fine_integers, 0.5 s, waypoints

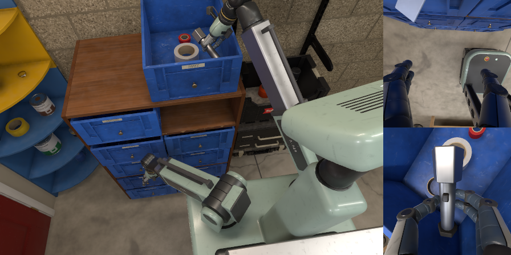R 587 135 1397, 24 34 -91, 60 -79 -13, 24, tips 0 -20 145, 12 21 146, -12 20 146. L 323 451 764, 0 0 -100, 0 -100 0, 126, tips 0 75 145, 12 -74 147, -12 -74 147. Camera -186 284 2017, 55 -4 -84, -13 -99 -4
58712,13547,139720,-27082,-8777,-4905,2376,0,-1999,14468,1152,2143,14615,-1151,2031,14581,32261,45136,76419,31406,1,-1,12610,0,7515,14544,1152,-7410,14652,-1151,-7410,14652

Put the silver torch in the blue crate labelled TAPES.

58140,13594,133789,-27465,-10951,-4110,912,0,-106,13634,1152,616,14121,-1152,684,14130,32263,45132,76423,31413,-2,-7,12610,0,7515,14544,1151,-7410,14652,-1152,-7410,14652
